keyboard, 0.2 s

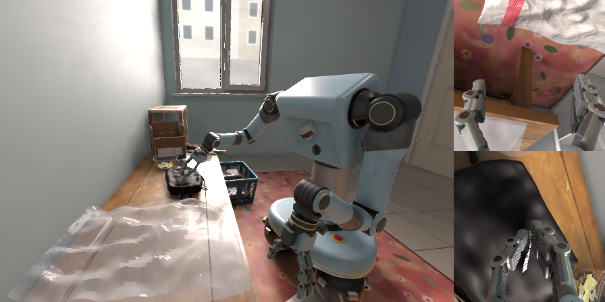R -217 402 949, -63 71 -31, -78 -58 25, 5. L 161 465 422, -23 97 -12, 45 0 -89, 104. Camera 850, 0 28 96, 100 -1 0

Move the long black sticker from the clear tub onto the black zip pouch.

R> d3 r1 z12
